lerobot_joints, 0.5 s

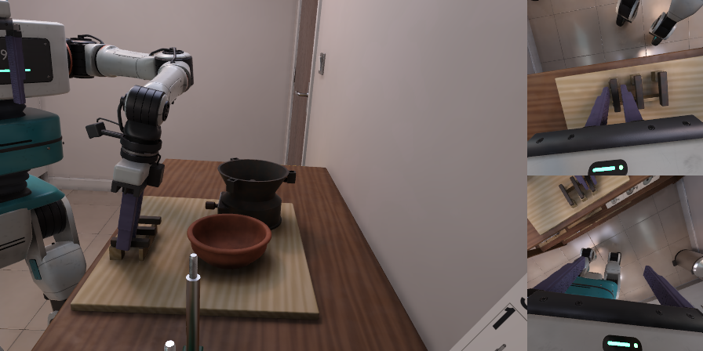R joints 125 36 -83 120 -51 98 -91, 283 -114 298, 0 0 -100, 0 -100 0, 128. L joints 90 10 -97 67 -77 83 -89, 502 13 55, -14 -10 -99, -58 81 0, 25. Torso joints 373. Base. Camera 1084 -424 436, -51 79 -32, 83 56 7
{"right_j1.pos": 125.4, "right_j2.pos": 36.3, "right_j3.pos": -83.0, "right_j4.pos": 120.5, "right_j5.pos": -50.8, "right_j6.pos": 98.1, "right_j7.pos": -91.1, "right_grip.pos": 100, "left_j1.pos": 89.9, "left_j2.pos": 10.5, "left_j3.pos": -97.3, "left_j4.pos": 67.5, "left_j5.pos": -77.3, "left_j6.pos": 82.8, "left_j7.pos": -88.8, "left_grip.pos": 19, "t1.pos": 373.4, "forward.pos": 0.0, "left.pos": 0.0, "turn_left.pos": 0.0}

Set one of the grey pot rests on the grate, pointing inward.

{"right_j1.pos": 125.4, "right_j2.pos": 36.4, "right_j3.pos": -83.0, "right_j4.pos": 120.6, "right_j5.pos": -50.8, "right_j6.pos": 98.1, "right_j7.pos": -91.1, "right_grip.pos": 100, "left_j1.pos": 91.0, "left_j2.pos": 10.6, "left_j3.pos": -96.7, "left_j4.pos": 67.8, "left_j5.pos": -76.7, "left_j6.pos": 83.9, "left_j7.pos": -88.5, "left_grip.pos": 0, "t1.pos": 373.4, "forward.pos": -0.2, "left.pos": 0.0, "turn_left.pos": 0.0}
